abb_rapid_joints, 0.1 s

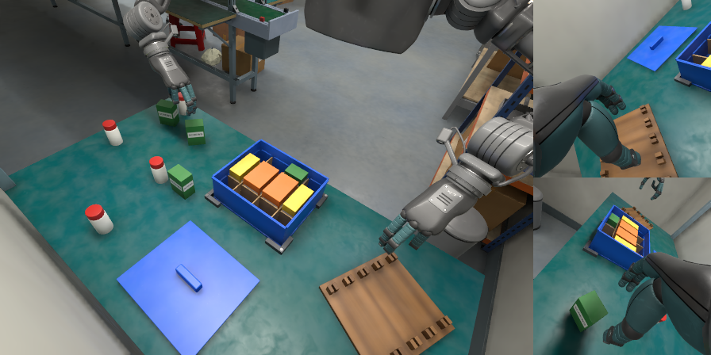R joints 8 87 -26 111 116 -53 -66, 409 -360 151, 1 0 -100, 29 96 1, 70, tips 15 4 125, 24 89 125, 7 90 126, -10 40 66. L joints 44 69 -52 111 65 -53 14, 535 296 178, 0 0 -100, -90 44 0, 70, tips 15 -4 124, 24 -89 126, 7 -89 126, -10 -40 66. Torso joints 398. Base. Camera 922 167 630, -61 -27 -74, -48 87 8
T_ROB_R: MoveAbsJ [8.1,87.3,-26.3,111.3,115.6,-53.4,-66.0], vmax, fine, tool0;
T_ROB_R: g_MoveTo 70.4;
T_ROB_R: Set_thumb [15.4,3.9,124.8];
T_ROB_R: Set_index [23.7,89.2,125.4];
T_ROB_R: Set_middle [6.8,89.5,125.5];
T_ROB_R: Set_ring [-9.9,39.9,66.1];
T_ROB_L: MoveAbsJ [43.6,69.1,-51.9,111.4,65.2,-53.4,13.6], vmax, fine, tool0;
T_ROB_L: g_MoveTo 69.5;
T_ROB_L: Set_thumb [15.1,-4.3,124.4];
T_ROB_L: Set_index [23.7,-88.7,125.6];
T_ROB_L: Set_middle [6.8,-88.9,125.9];
T_ROB_L: Set_ring [-9.8,-40.4,66.1];
Set_torso [397.7];
Set_base [0.0,0.0,0.0];

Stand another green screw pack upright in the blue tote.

T_ROB_R: MoveAbsJ [11.6,80.7,-25.5,108.5,112.5,-65.8,-74.1], vmax, fine, tool0;
T_ROB_R: Set_index [23.6,89.4,125.4];
T_ROB_R: Set_middle [6.8,89.7,125.5];
T_ROB_R: Set_ring [-9.9,39.9,66.2];
T_ROB_L: Set_thumb [15.2,-4.4,124.4];
T_ROB_L: Set_index [23.6,-88.9,125.6];
T_ROB_L: Set_middle [6.8,-89.1,125.9];
T_ROB_L: Set_ring [-9.8,-40.4,66.2];
